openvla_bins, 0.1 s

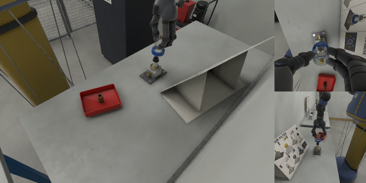R 97 -220 677, -3 62 78, 44 71 -55, 30, tips 0 -26 176, 15 26 178, -15 26 178. Camera 590, 4 -62 -78

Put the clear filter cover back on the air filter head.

128 132 131 128 122 121 26 128 128 128 128 128 128 128 128 128
